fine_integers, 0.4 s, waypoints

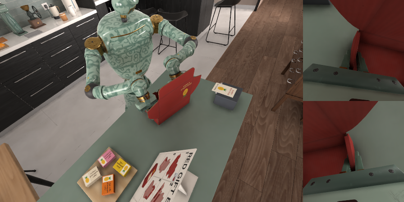R 648 -152 30, 45 5 -89, 9 -100 -1, 9. L 623 77 34, 45 5 -89, 10 -99 0, 19. Base. Camera 1055 -320 674, -60 26 -76, 52 85 -12
64815,-15230,2981,-30212,-1359,-7150,925,62335,7683,3434,-30244,-1566,-7189,1862,0,0,0

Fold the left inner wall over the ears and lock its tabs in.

64882,-15511,2589,-30288,-1447,-7125,772,62404,7805,3645,-30253,-1673,-7208,1468,18,-62,7
